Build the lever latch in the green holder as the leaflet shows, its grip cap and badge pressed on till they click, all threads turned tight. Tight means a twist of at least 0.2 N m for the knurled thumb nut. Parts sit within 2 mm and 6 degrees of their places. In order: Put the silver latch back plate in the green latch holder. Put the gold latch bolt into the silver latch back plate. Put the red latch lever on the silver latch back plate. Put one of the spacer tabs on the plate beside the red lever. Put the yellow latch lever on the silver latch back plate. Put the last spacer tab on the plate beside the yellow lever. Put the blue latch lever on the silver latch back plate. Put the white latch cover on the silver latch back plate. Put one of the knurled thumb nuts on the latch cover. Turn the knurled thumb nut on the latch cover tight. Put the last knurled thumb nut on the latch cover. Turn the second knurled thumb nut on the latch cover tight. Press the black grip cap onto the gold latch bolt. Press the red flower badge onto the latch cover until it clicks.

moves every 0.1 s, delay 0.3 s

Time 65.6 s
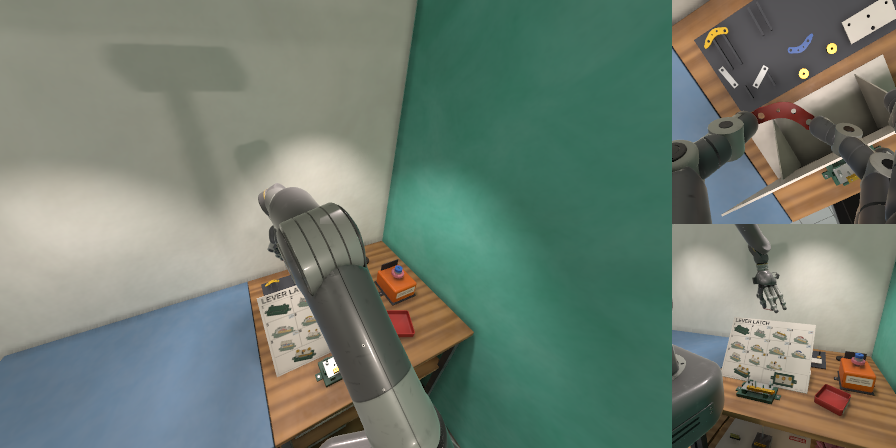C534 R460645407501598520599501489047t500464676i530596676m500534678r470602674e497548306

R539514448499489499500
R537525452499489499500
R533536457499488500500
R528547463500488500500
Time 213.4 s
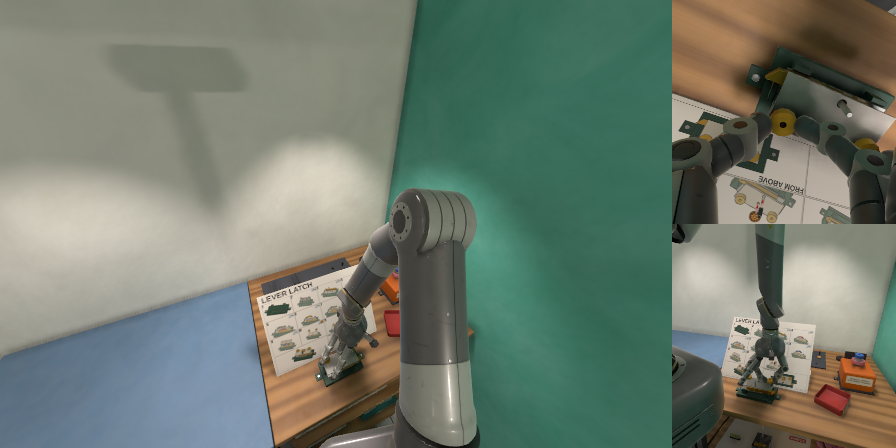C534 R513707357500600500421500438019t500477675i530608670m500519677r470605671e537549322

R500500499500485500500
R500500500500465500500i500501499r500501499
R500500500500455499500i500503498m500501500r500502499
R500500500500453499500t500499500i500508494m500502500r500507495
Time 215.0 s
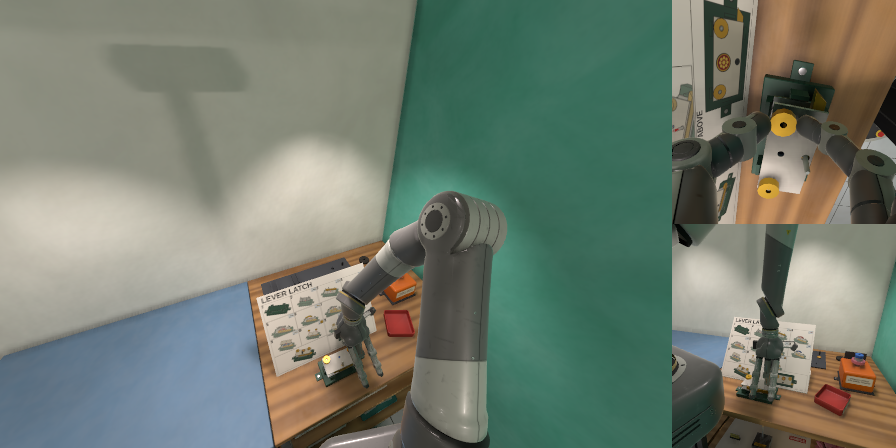C534 R513707356500600500550500413022t500476676i530624658m500521678r470625657e550552324

R500500500500547500500i500492506r500494504
R500500500500547500500t500509497i500492505
R500500500500547500500i500492505r500501499
R500500499500547500500i500492505r500503498e482496495
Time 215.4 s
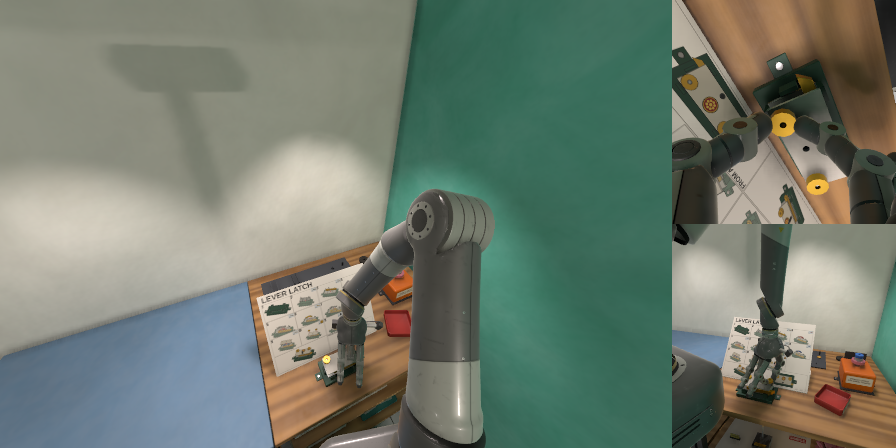C534 R513708356500600500484500401019t500477675i530615664m500519677r470610669e544551323

R501500499500547500500t500504499i500499501m500494498r500502499
R500500499500547500500t500499500i500505497m500499500r500501500
R500500499500533500500t500498500m500501500
R500500499500509500500t500497500m500503500
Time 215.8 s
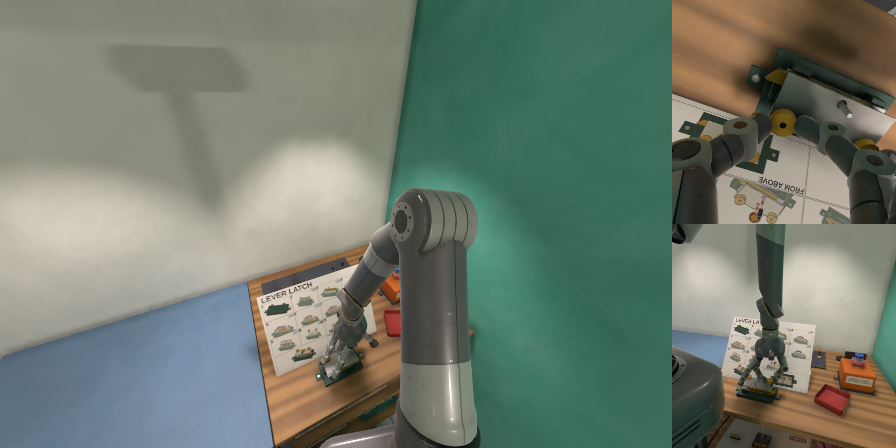C534 R513707356500600500422500438019t500477675i530606670m500519677r470605672e537549322

R501500500500485500500r500499500
R501500500500465500500i500501499r500500501
R500500500500455500500i500504497m500502500r500506496
R500500500500453500500t500499500i500507495m500502500r500512492
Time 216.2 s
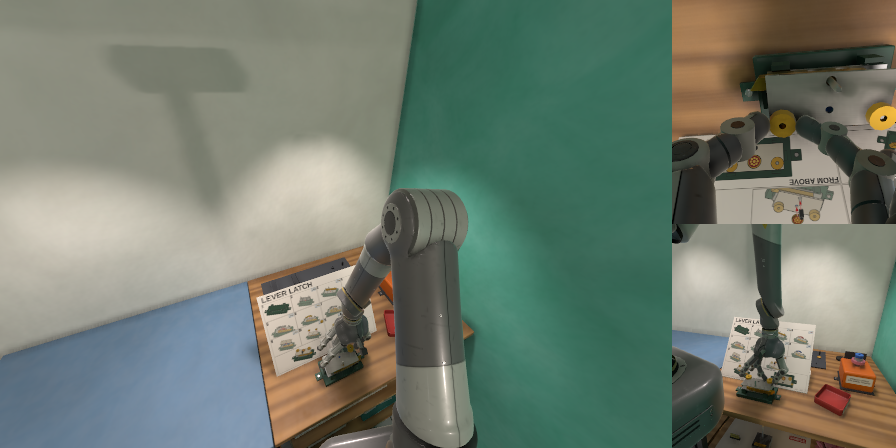C534 R513707356500600500406500467024t500475675i530611667m500521677r470605672e533548321

R500500500500452500500r500512492
R500500500500453500500r500507495
R500500500500453500500i500504497r500506495
R500500500500453500500i500505496m500501500r500506495e512504503
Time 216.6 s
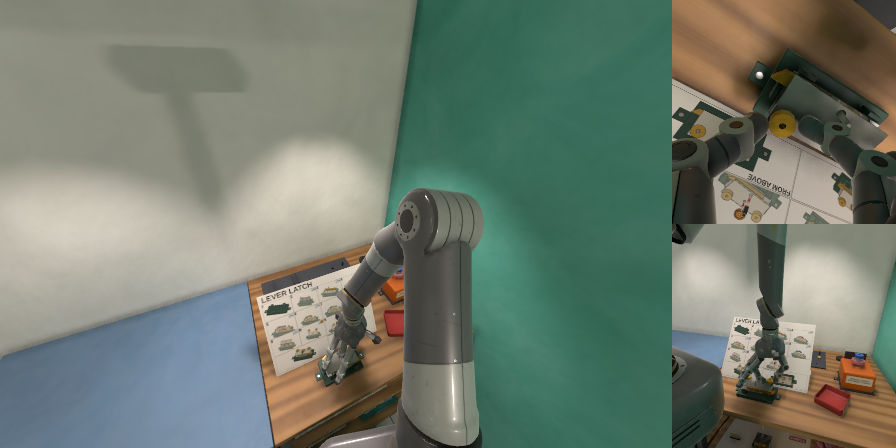C534 R514707356500600500448500415027t500473675i530616664m500524677r470612667e539549322

R500500500500453500500t500504501i500506495m500497501r500508493
R499500500500454500500
R500500501500465500500t500504500
R500500500500484500500t500502499i500500499m500498499r500501499
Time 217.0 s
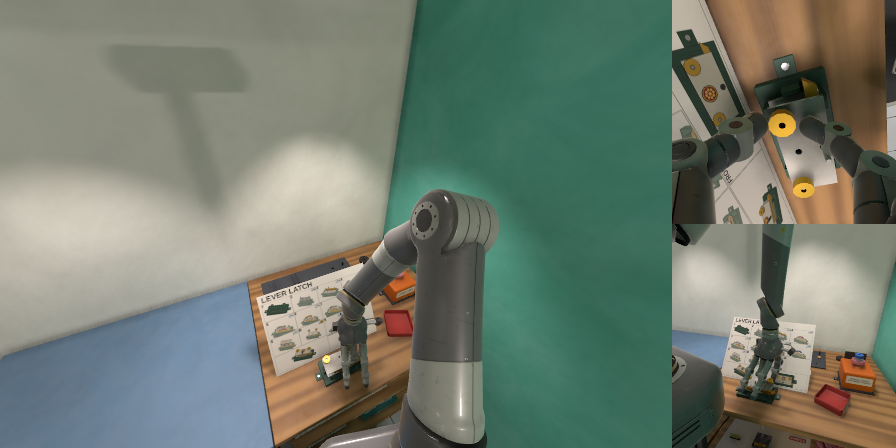C534 R513707356500600500519500402028t500473675i530622660m500525677r470621661e546551323

Rt500504498i500496503m500494497r500496504
R500500499500500500500t500506498i500493506m500491497r500493506
Rt500508497i500492506m500489496r500493506
Rt500508497i500492506m500489496r500492506
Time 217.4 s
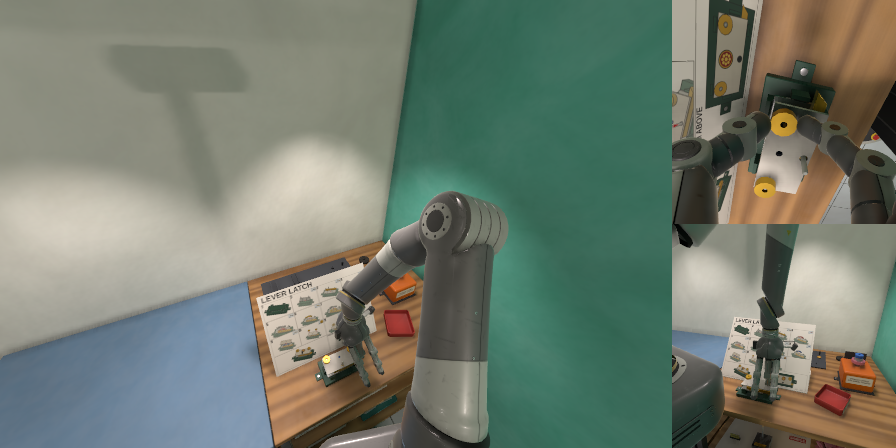C534 R513707356500600500557500418023t500476676i530624658m500522678r470624657e551552324

R500500500500503500500t500510497i500492506m500488496r500492506
R500500500500508500500i500492505r500492506
R500499500500519500500i500492505r500492505
R500499500500534500500i500492505r500492505
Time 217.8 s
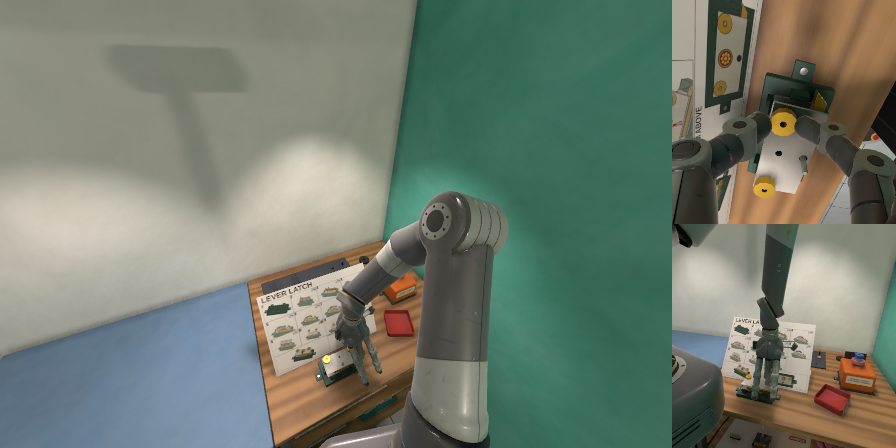C534 R513707356500600500557500418020t500477675i530615665m500520677r470616664e551552324

R500500500500544500500i500492505r500493504
R500500499500547500500i500492505r500493504
R500500499500547500500t500508497i500491504r500494503
R501500499500547500500
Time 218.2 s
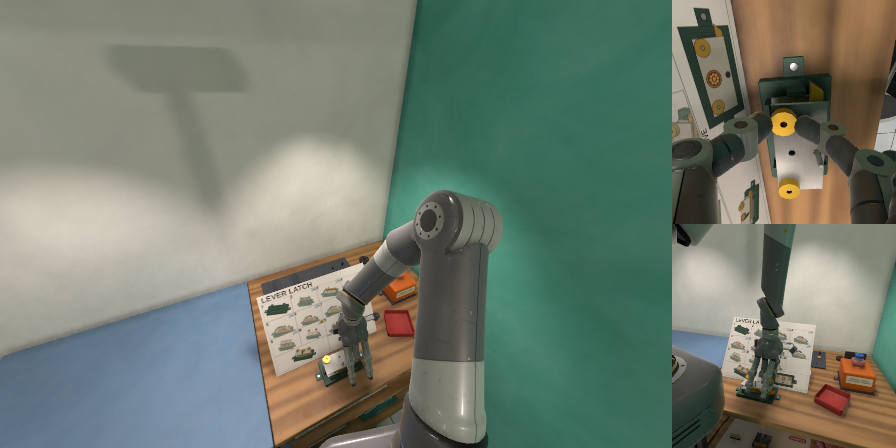C534 R513707356500600500521500402019t500477675i530605671m500520677r470606671e548551324

R501500499500547500500i500495502m500490497r500496502
R500500499500548500500r500496502
R500500499499547500500t500504499i500500501m500495499r500498501
R500500500499547500500t500501500i500501499m500501500r500497501
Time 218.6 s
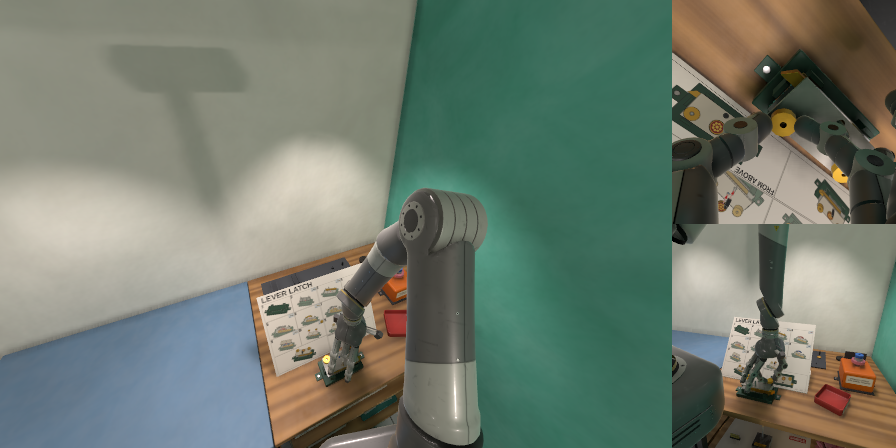C534 R514707356500600500450500414019t500477675i530596675m500520677r470600674e541549322

R500500500500534499500t500499500i500501499m500502500
R500500500500510499500t500497500m500503499
R500500500500485500500t500497500r500501500
R500500501500465500500m500502500
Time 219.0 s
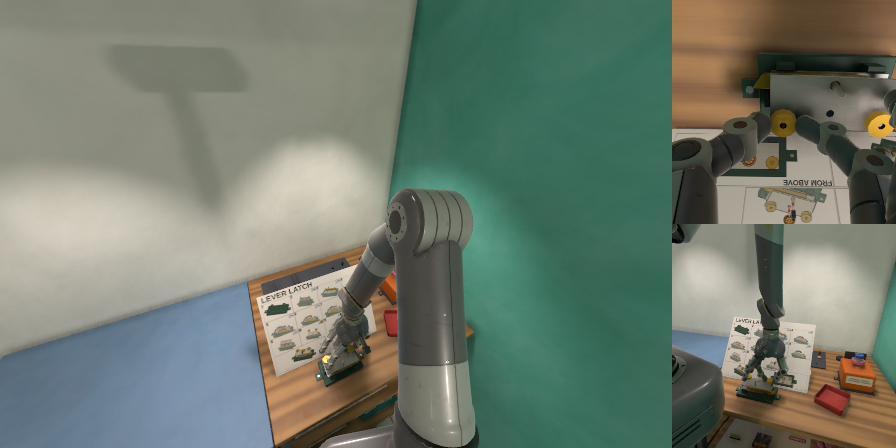C534 R513707356500600500405500467021t500477676i530595676m500521678r470599675e535548321

R500500500500455500500i500504498r500503499
R500500500500453500500t500499500i500514493m500502501r500512493
R501501499500452500500r500511493
R500500500501452500500i500513493r500512492
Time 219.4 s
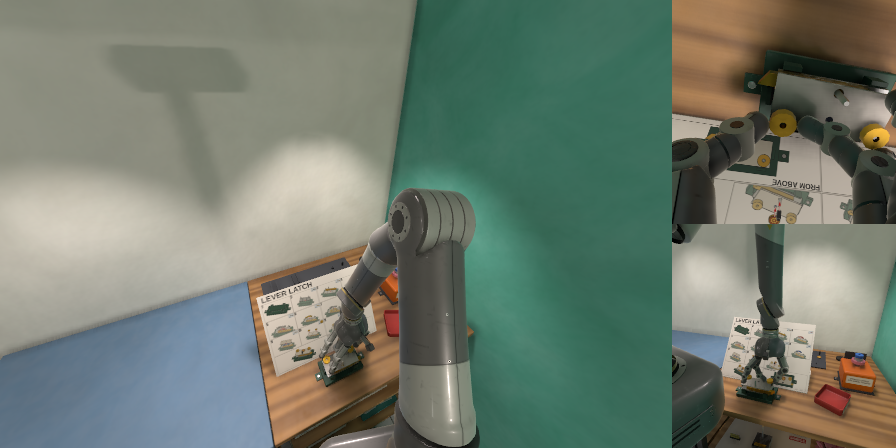C534 R513707356500600500426500433026t500474676i530596675m500523677r470602673e538549322

R500500500501453500500t500499500i500512492r500511492e511503502
R500500500500454500500i500512491m500501500r500510492
R500500500500453500500t500501500i500512491m500499500r500509492
R500500501500453500500t500504499i500506495m500495499r500504497
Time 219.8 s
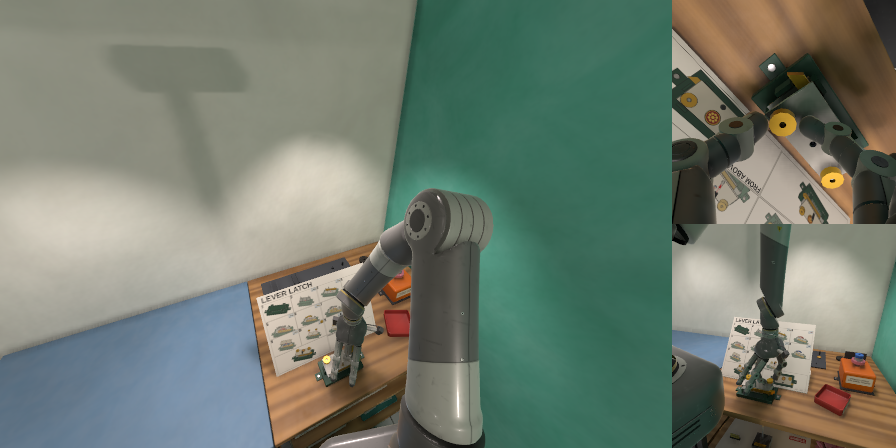C534 R513707356500600500482500402028t500473676i530611668m500524678r470613666e543550323

R500500500500467500500t500503500i500505496m500497500r500504497
R500500500500491500500i500501499r500501499
R500500500500515500500t500505499i500497503m500493498r500498502
R500500500500535500500t500508498i500493506m500488496r500494505
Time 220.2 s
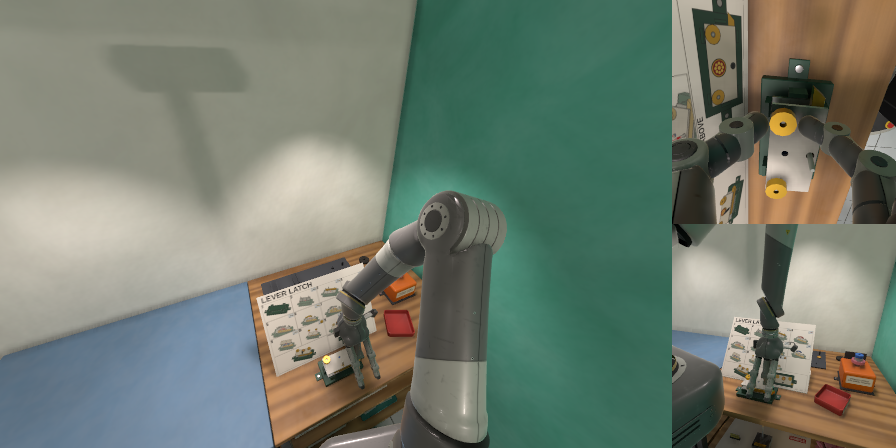C534 R513707356500600500550500414025t500474675i530623659m500522677r470624658e550552324

R500500500500545500500t500508497i500493506m500487495r500493506
R500500500500548500500t500509497i500492506m500487496r500492506
R500500500500548500500i500492506r500492506
R500499500500547500500i500492506r500492506
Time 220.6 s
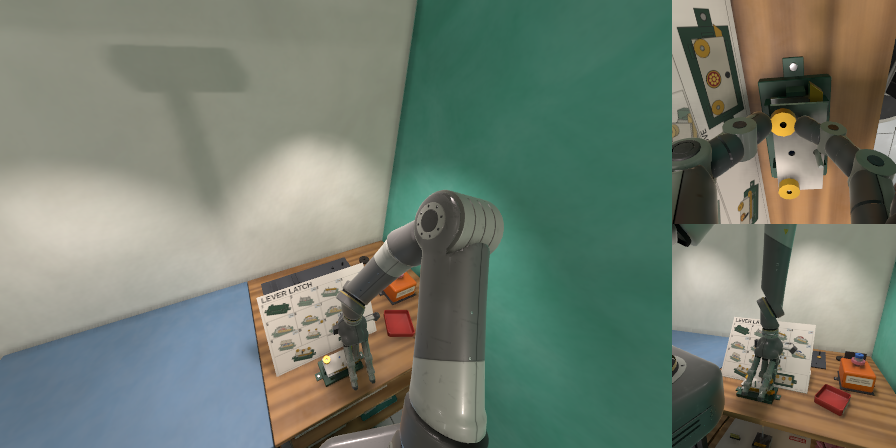C534 R513707356500600500521500402020t500477675i530620661m500520677r470621660e548552324

R500500500500547500500i500492505r500492505
R500500499500546500500i500493505m500488496r500492505
R500499499500547500500t500504499i500499501m500494498r500498501
R501500499500547500500t500501500i500505497m500501500r500505497
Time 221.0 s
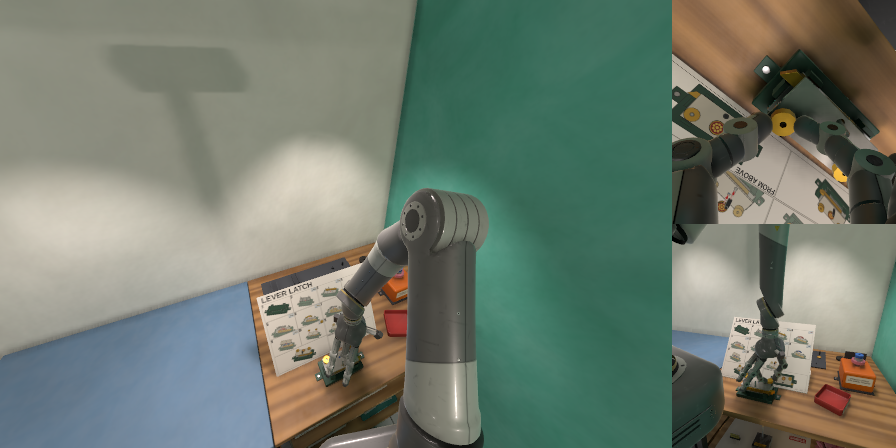C534 R513707356500600500449500414019t500477675i530611668m500519677r470612667e541550322

R501500500500533500500t500499500m500502500
R500500499500509500500t500497500m500503500
R500500499500485500500
R500500500499465500500
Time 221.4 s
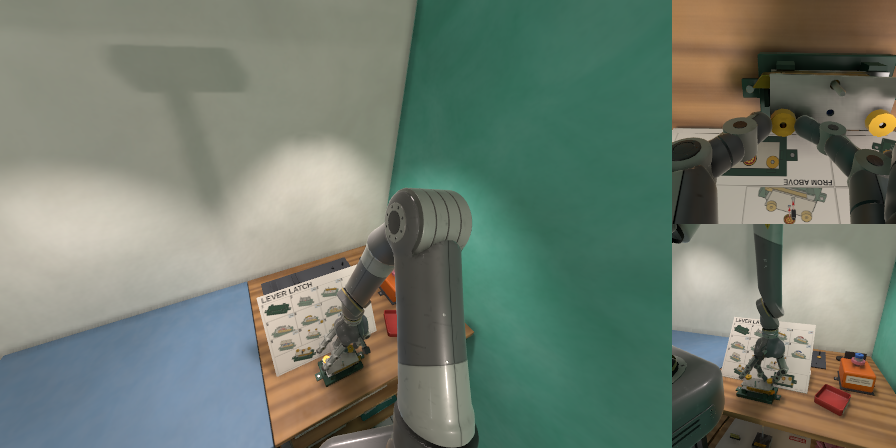C534 R514707356500600500405500468021t500477675i530610669m500520678r470610669e534548321

R500500500500455500500i500501499m500502500r500501499e512503504
R500500501500453500500t500499500i500505496r500505496
R500500500500452500500r500506495
R501500500500453500500i500505496m500501500r500506495
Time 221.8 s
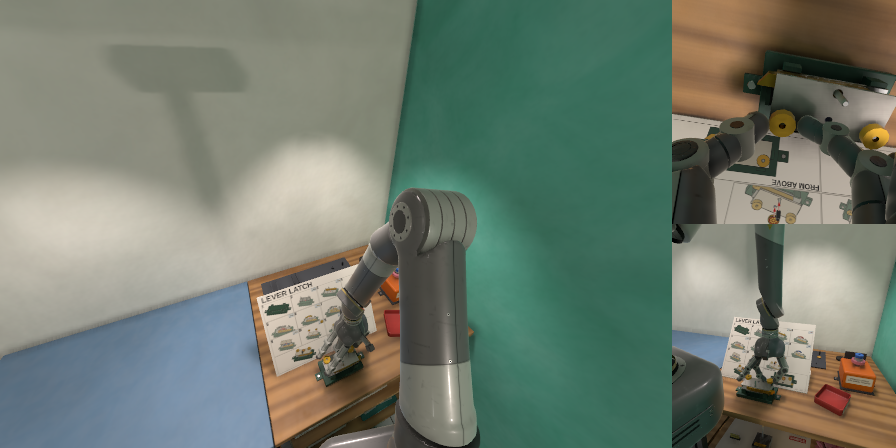C534 R513707356500600500420500440025t500474676i530612668m500523677r470612667e536548321

R500500500500453500500t500499500i500505496r500506495
R499500500500453500500i500505496m500501500r500506495
R500500500500454500500t500504500i500512490m500496500r500506495
R500500500500453500500
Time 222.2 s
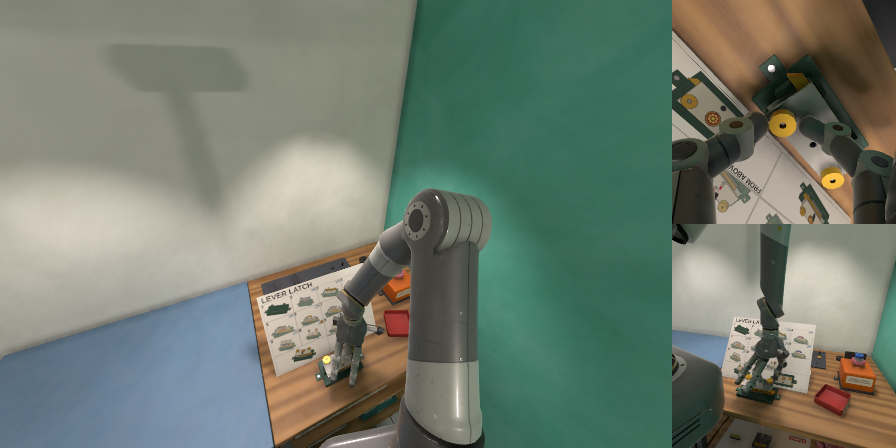C534 R513707356500600500482500402028t500473676i530613667m500524678r470618662e543550323

R500500500500466500500
R500500500500491500500t500501500i500504496r500501500
R500500500500516500500t500504499i500499500m500494498r500496504
R500500500500535500500t500507497i500495504m500488496r500493506
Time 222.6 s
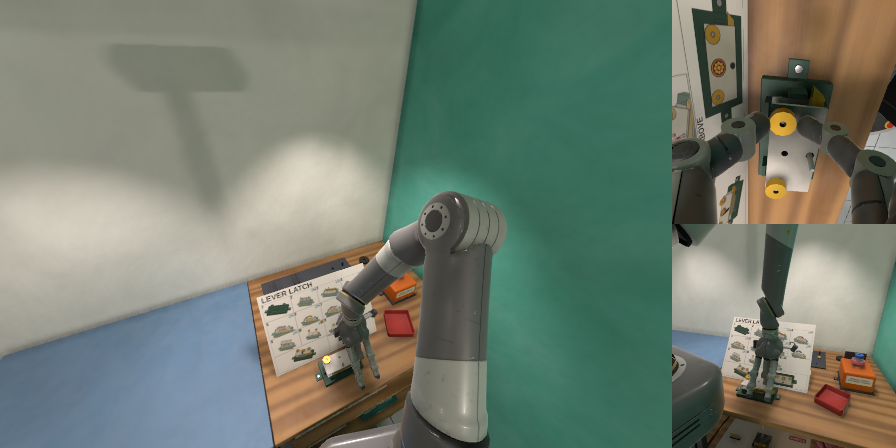C534 R513707356500600500554500416023t500476676i530622659m500522678r470624657e551553324

R500500500500545500500t500508497i500493505m500488495r500493506
R500500500500547500500t500509497i500494504m500487496r500492506
R500500500500547500500i500496503r500492506
R500500500500548500500i500499501m500488496r500492506
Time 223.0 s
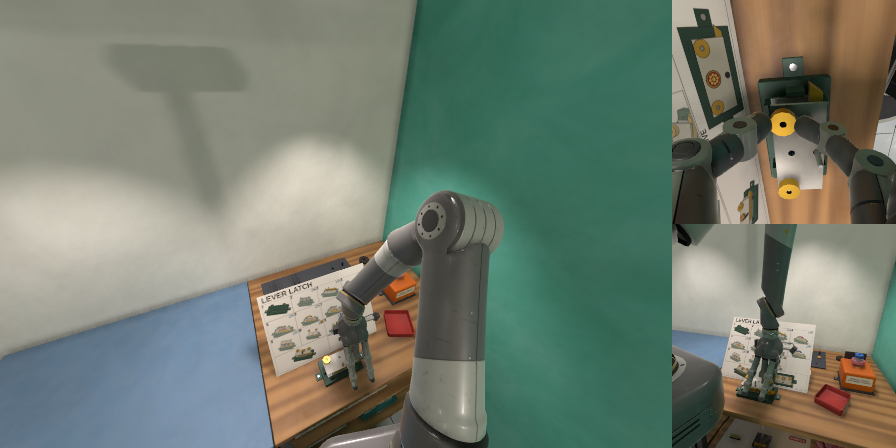C534 R513708356500600500512500401019t500477675i530614666m500519677r470619662e547551324

R500500500500547500500r500492505
R500500500500547500500i500501499m500489496r500492505
R500500499500547500500t500504499m500494498r500498501
R500500499500547500500t500499500i500499500m500499500r500505497e480496495
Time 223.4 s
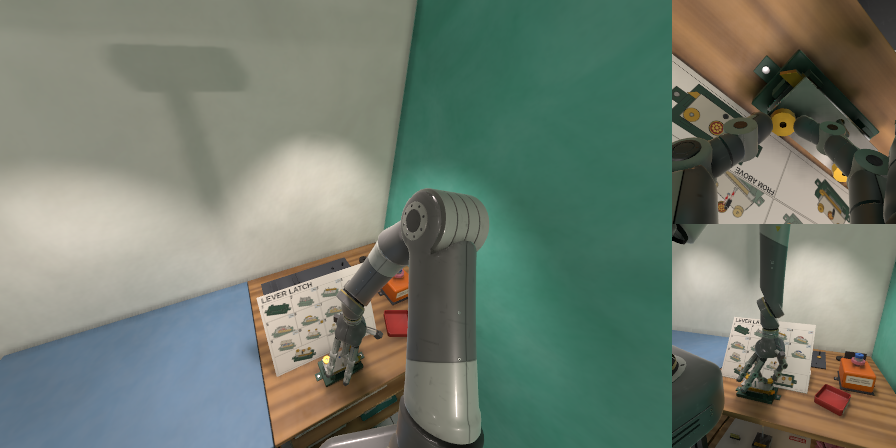C534 R513708356500600500449500414019t500477675i530608670m500519677r470611668e542550323

R500500499500533500500t500498500i500499501m500502500
R500500499500509500500t500497500i500498502m500503500
R501500500500485500500
R501500500500465499500i500500501
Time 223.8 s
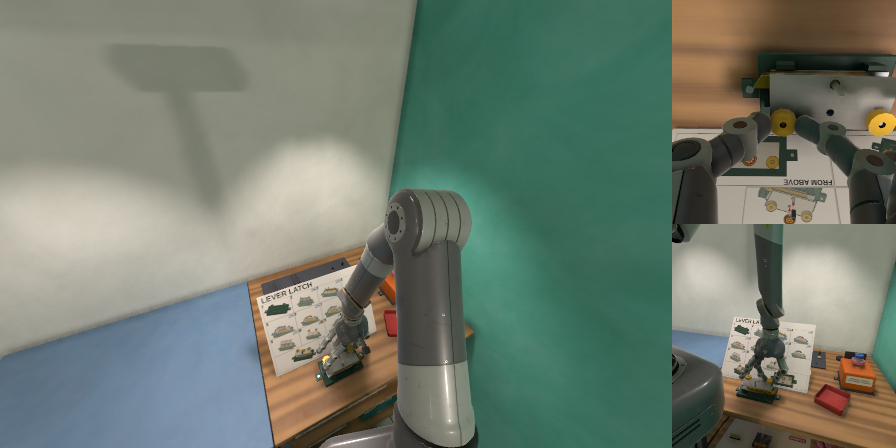C534 R513707356500600500405500468020t500476675i530607670m500520677r470609669e534548321

R500500500500455499500t500499500i500507495m500502500r500505496
R499500500500453500500i500510493m500502500r500507495
R500500500500453500500i500507495r500507495
R501500500500452500500i500507495
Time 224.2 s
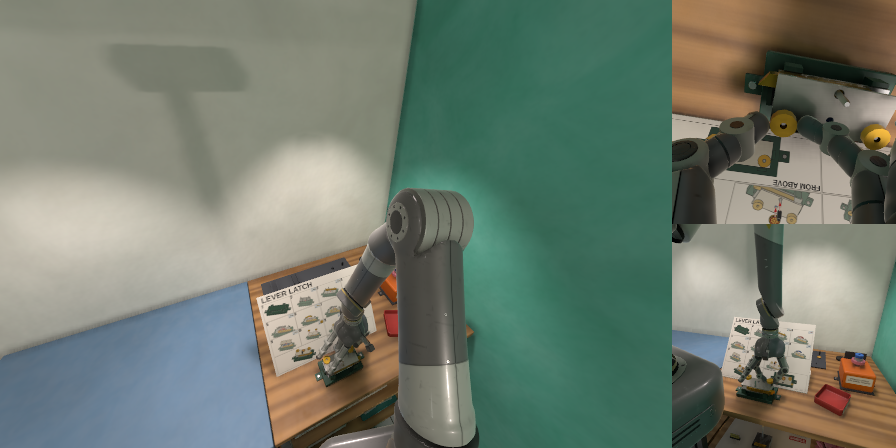C534 R513707356500600500420500440025t500474675i530607671m500523677r470612667e535548321

R500500500500453500500t500499500i500507494m500501500r500503497
R500500500500453500500i500508494r500504497
R500500500500453500500t500504500i500508493m500496500r500505495
R500500501500454500500
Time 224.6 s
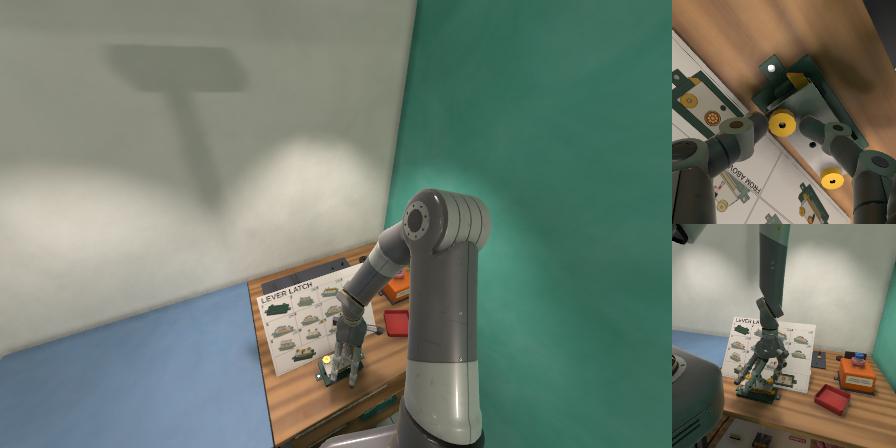C534 R514707356500600500482500402028t500474675i530615665m500524677r470620662e543550323

R500500500500465500500
R500500500500484500500t500501500r500501499
Rt500504499i500497502m500494498r500496503
Rt500508497i500493506m500488496r500493506
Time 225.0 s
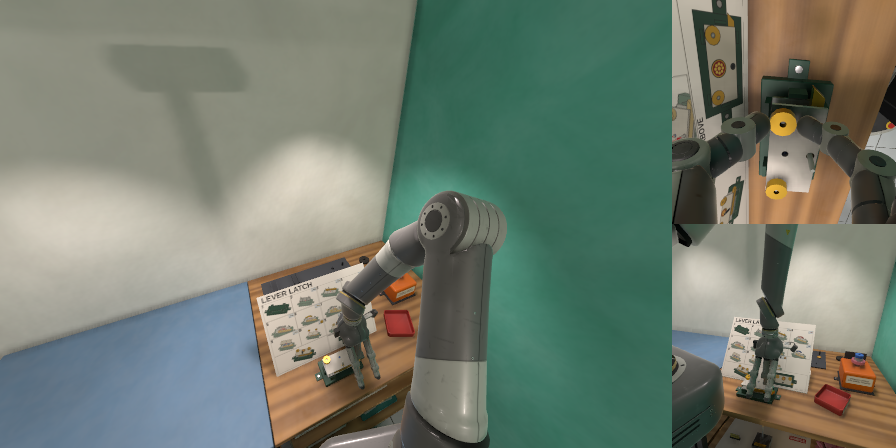C534 R513707356500600500551500414023t500476676i530623658m500522678r470624658e550552324

Rt500509497i500493506m500487495r500492506
R500500500500502500500t500510497i500492506m500487496r500492506
R500500500500507500500t500509497i500492506r500492506
R500500500500519500500i500492506r500492505
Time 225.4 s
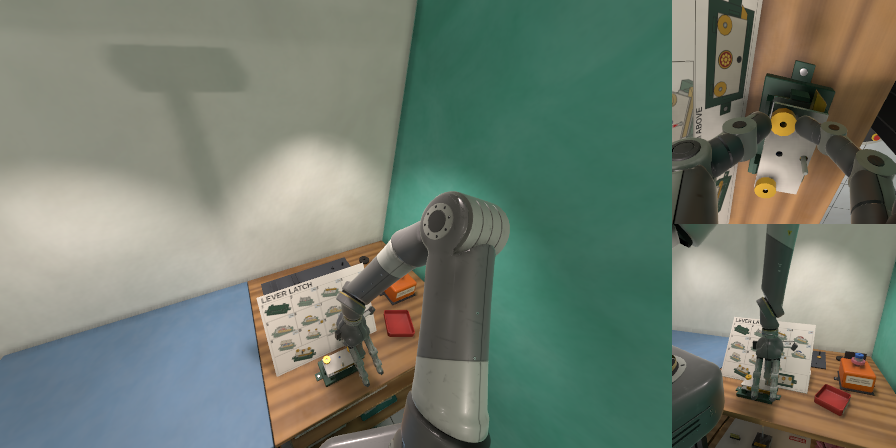C534 R514707356500600500557500418020t500477675i530620661m500520677r470620661e551553324

R500500500500535500500i500492505r500492505
R500500500500544500500i500492505r500492505
R500500500500547500500t500508498i500493504m500489496r500492504
R500500500500547500500t500507498i500493504r500493504
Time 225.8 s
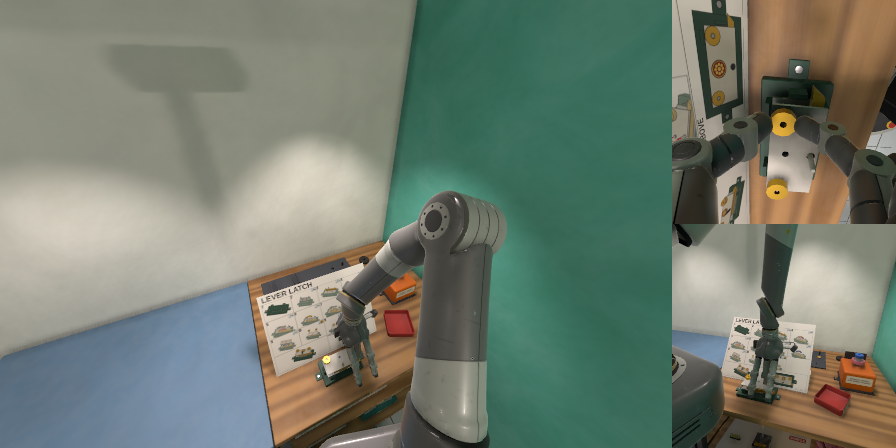C534 R513707356500600500537500407019t500477675i530611668m500520677r470610668e550552324

R500500500500547500500i500494503r500493504
R500500500500547500500i500495502m500490497
R500500499500547500500t500506498i500496502m500491497r500495503
R500500499500547500500t500503499i500499500m500495498r500499501
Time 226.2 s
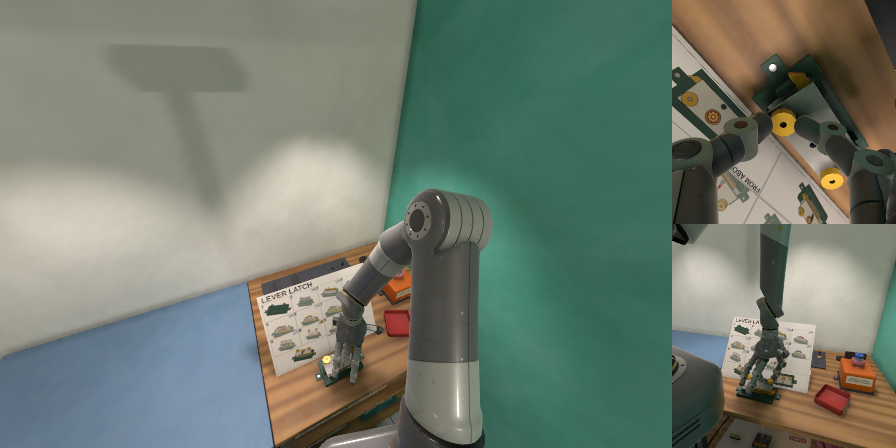C534 R513707356500600500466500406019t500477675i530602673m500520677r470601672e543550323

R500500500500547500500t500501500i500502499m500501500r500499500
R500501500500534500500t500498500i500503499m500502500
R500501500500509500500t500497500m500503500r500501499
R500501500500484500500t500496500m500503500e501501501
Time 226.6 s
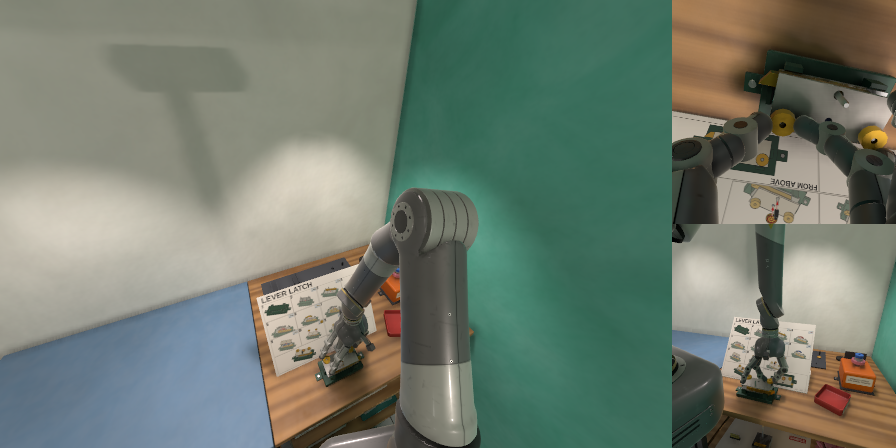C534 R513707356500600500412500453019t500477675i530598675m500519677r470599674e537548321

R500500500500465500500
R500500500500455500500i500506496m500502500r500507496
R501500500500453500500i500513492m500502500r500506497
R501500500500453500500r500508496
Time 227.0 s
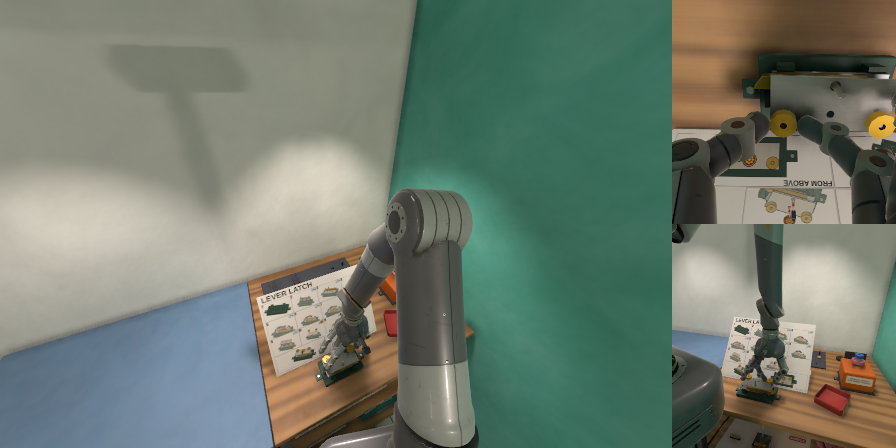C534 R513707356500600500411500455025t500474676i530601674m500523677r470600673e534548321

R499500500500453500500i500512492r500512493
R500500500500453500500i500510492r500513491
R500500500500453500500i500509493r500512491
R500500500501453500500t500504500i500508493m500496500r500510492
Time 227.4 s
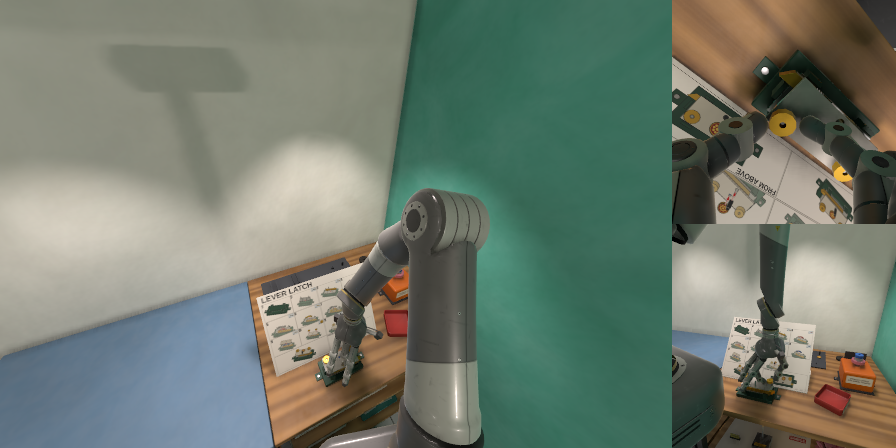C534 R513707356500600500473500404029t500473676i530614666m500525678r470610668e544550323

R500500500501453500500
R500500500500467500500t500504500
R500500501500491500500t500501500i500500499m500499500
R500500500500516500500t500504498i500497503m500495498r500498502
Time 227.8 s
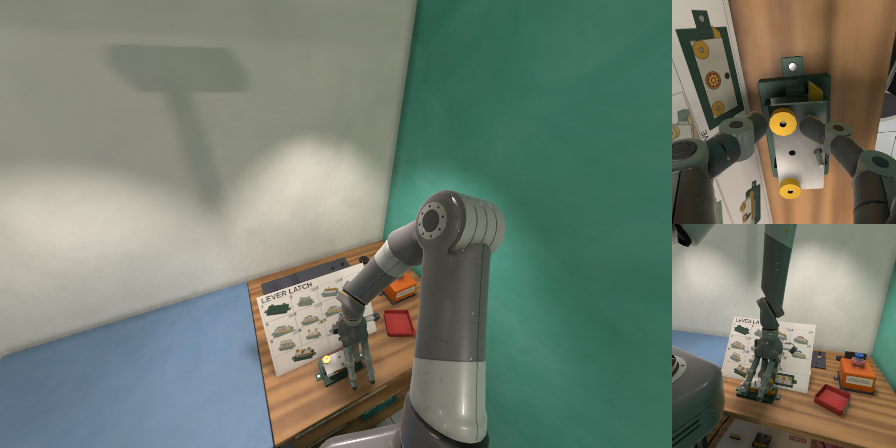C534 R513707356500600500537500407026t500474676i530623658m500523678r470623658e549552324

R500500499500535500500t500507497i500493506m500489496r500493506
R500500500500545500500t500508497i500492506m500487495r500491508
R500500500500547500500t500508497i500492506r500491507
R500500500500547500500t500508498i500492506m500489497r500492506
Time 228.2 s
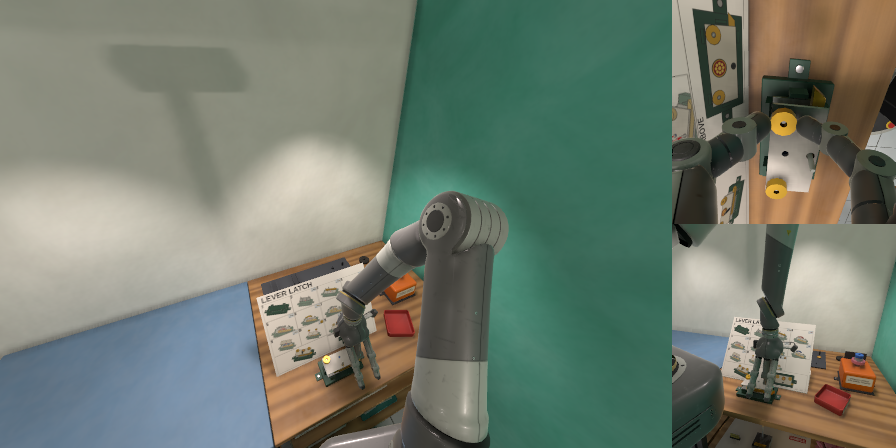C534 R513707356500600500538500407021t500476675i530623658m500521677r470624658e551552324

R500500500500547500500i500492505r500492506
R501500500500548500500i500492505r500492505
R501500499500547500500i500492505m500489496r500492505
R500500499500547500500t500504499i500499501m500494498r500499501
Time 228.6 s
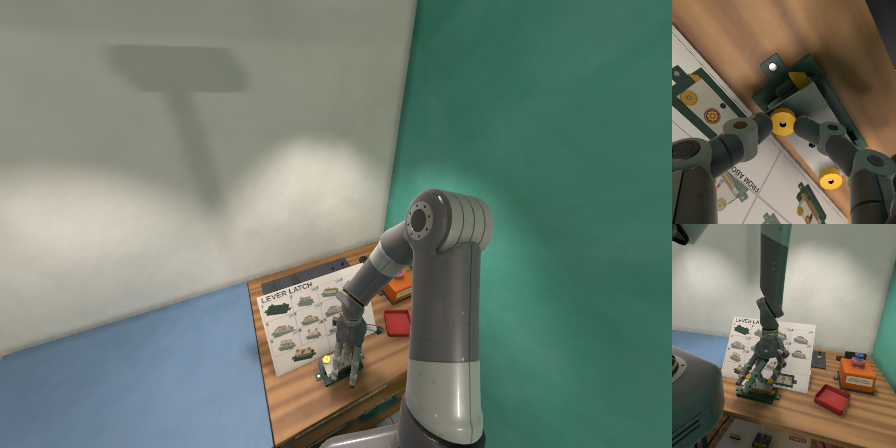C534 R513707356500600500466500406018t500478675i530613666m500519677r470613666e544550323

R500500499500547500500t500499500i500504497m500499500r500506496e481497497
R501500499499533500500t500498500m500501500r500506496
R500500499499509500500t500497500m500503500
R501501500500485500500i500502499r500504497
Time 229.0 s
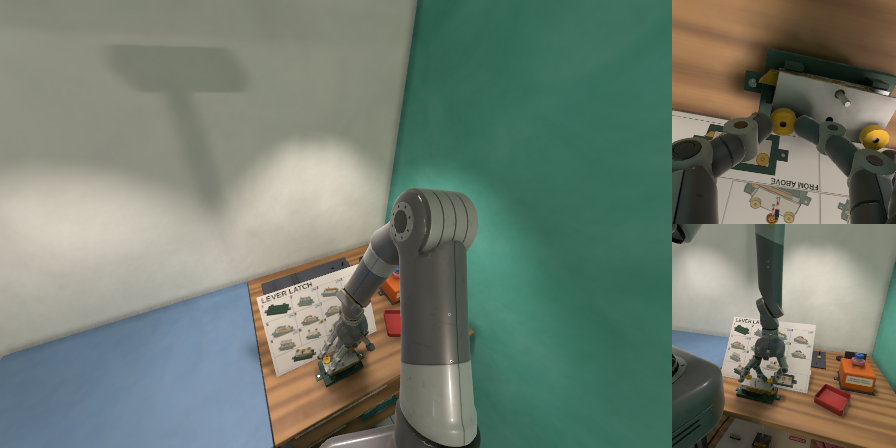C534 R513707356500600501411500453019t500477675i530606670m500519677r470608670e537549321

R500501500500465500500
R500500500500455500500
R500499500500453500500i500503498m500501500r500505496
R500500500500453500500r500505496
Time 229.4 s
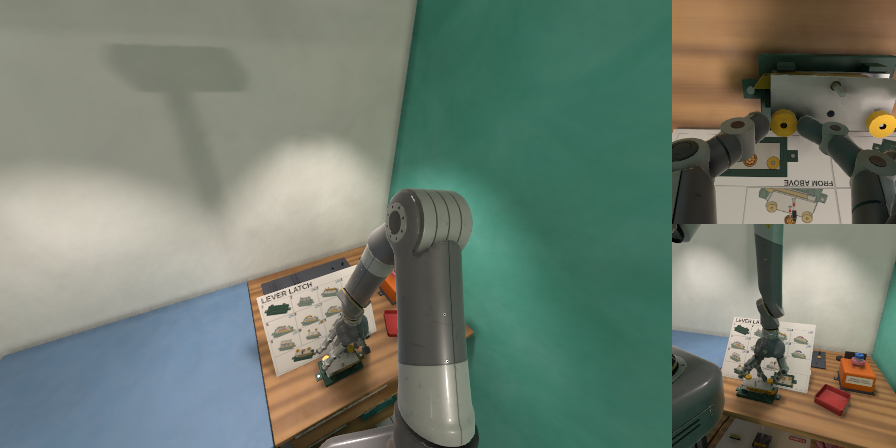C534 R514708356500600500411500455024t500475675i530611667m500522677r470609669e535548321

R500500500500453500500
R500500500500453500500t500499500i500505497m500501500r500508494
R500500500500453500500i500507495m500502500
R500500500500453500500i500509493m500500501r500514489
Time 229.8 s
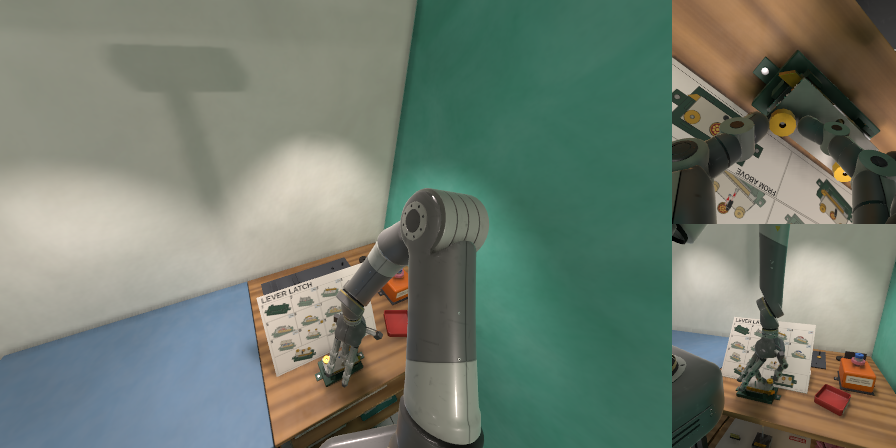C534 R514708356500600500464500407026t500474675i530614665m500523677r470610669e542550323

R500500500500454500500t500503499i500504496m500495499r500510492
R500500500500467500500t500507498i500498502m500490497r500503497
R500500500500491500500t500504500i500502498m500497500r500504496
R499500500500515501500t500500501
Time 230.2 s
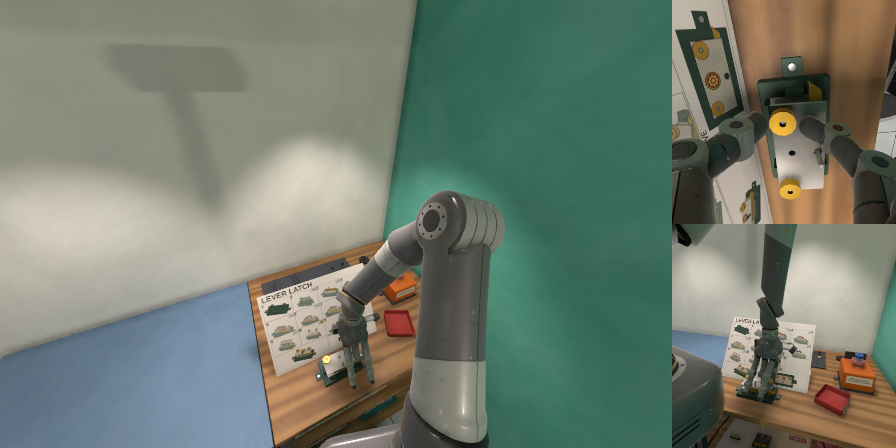C534 R514707356500600500536500407027t500473675i530622660m500524678r470619662e549552324

R500500500500535501500t500502500i500500499m500495499r500499500
R500500500500545500500t500506498i500496503m500488496r500492506
R500500500500547500500t500507497i500493506m500487495
R500500500500547500500t500509497i500494505m500487495r500492506
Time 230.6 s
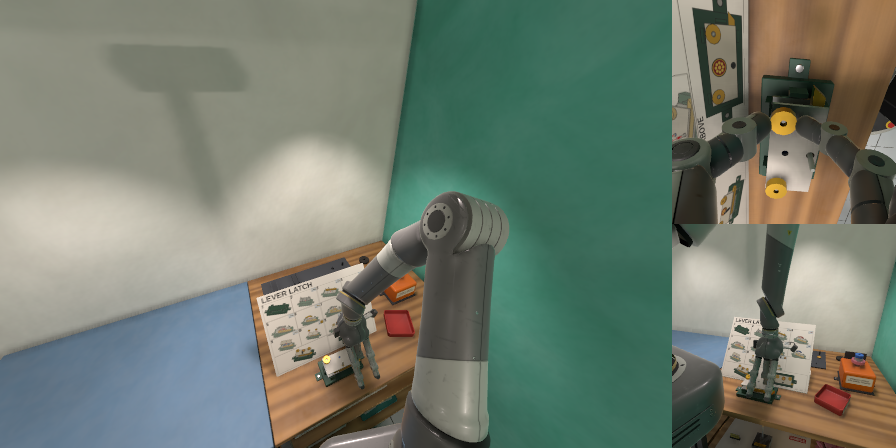C534 R513707356500600500538500408022t500476675i530621660m500521678r470623658e551553324

R500500500500548500500i500495503r500492505e480495496
R500500500500548500500i500496503r500492505
R500499500500547500500i500497502r500492505
R500500500500546500500t500504499i500502499m500494498r500499501
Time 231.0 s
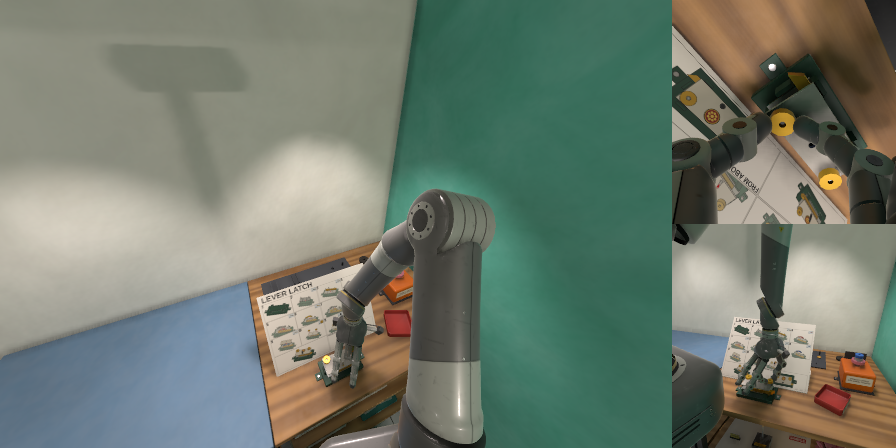C534 R513708356500600500466500406019t500477675i530613667m500519677r470614665e544550323

R501500500500547500500t500499500i500503498m500500501r500504497
R501500500499534500500t500498500m500501500
R500500499499509500500t500497500m500502500
R500500500500484500500r500502499
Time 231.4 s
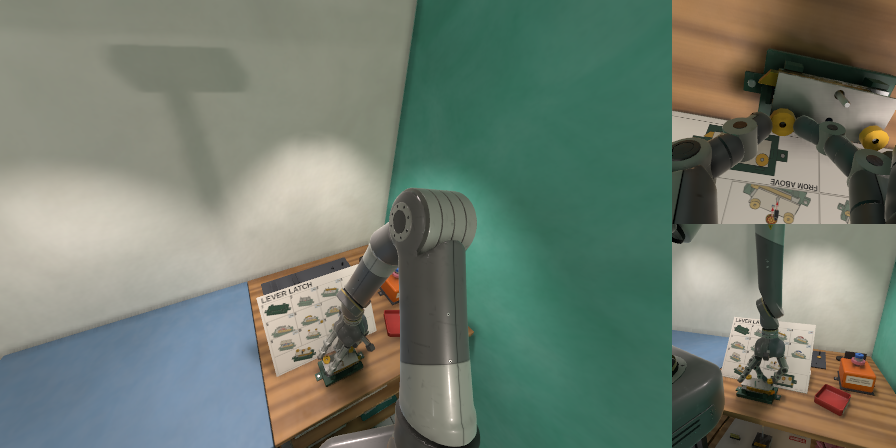C534 R513707356500600501412500453019t500477675i530609670m500519677r470607669e536549321

R500500500500465500500
R500500500500455500500i500501499m500502500r500501500
R501500500500452500500t500499500i500507494m500503500r500506496
R500500500500453500500i500507495r500508495
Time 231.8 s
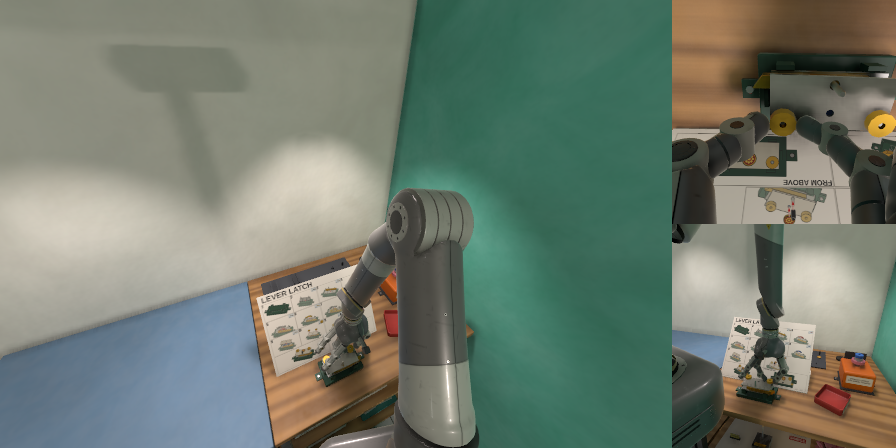C534 R513707356500600500411500455024t500474675i530611669m500521677r470612666e535548321

R500500500500453500500i500507495r500508494
R500500500500453500500t500499501i500512490m500502501r500506495
R500500500500454500500i500509493
R500500500500454500500t500504501i500508493m500496501r500505496
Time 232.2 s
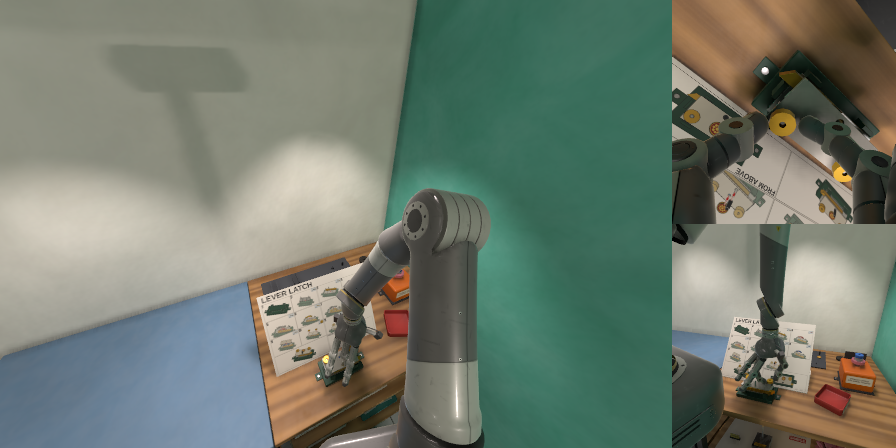C534 R513707356500600500464500407027t500473675i530613667m500524677r470620661e542550323

R500500500500453500500t500505500m500495500
R500500500500464500500t500503499m500496499
R500500500500484500500t500506498i500498502m500491497r500500499
Rt500506498i500493506m500491497r500495504
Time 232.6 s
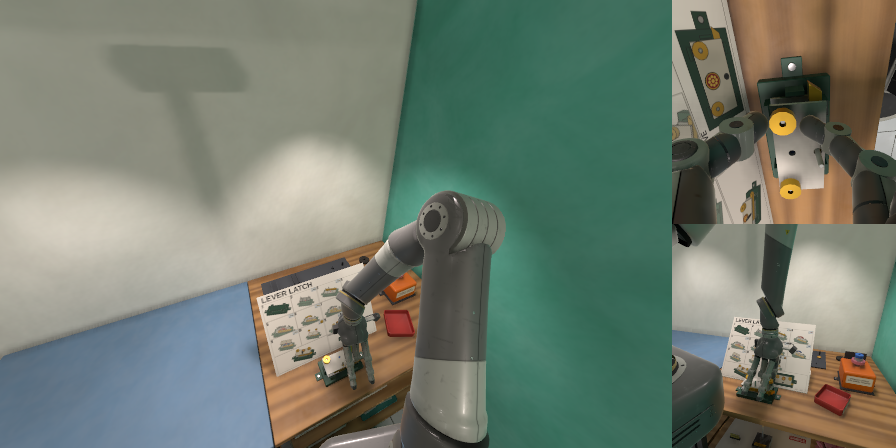C534 R514707356500600500536500407026t500474676i530622659m500524679r470621661e550552324

Rt500507498m500489497r500492507
Rt500508498i500492506m500489496r500493505
R500500500500503500500t500507498i500492506r500495504
R500500500500507500500i500492506m500490497r500495503
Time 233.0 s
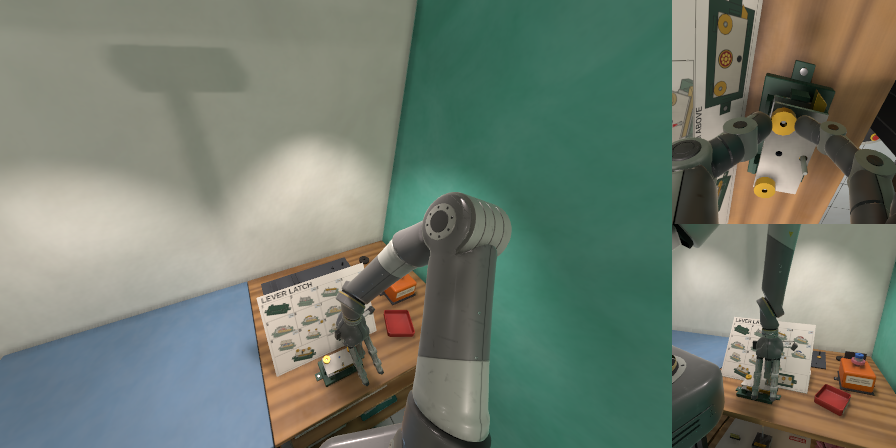C534 R513707356500600500557500418020t500477675i530620661m500520678r470617664e553553325

R500500500500518500500t500506498i500492505m500492497r500494504
R500500500500535500500t500505499i500493505
R500500500500545500500m500493498r500495503
R500500500500547500500t500504499i500497502r500497501
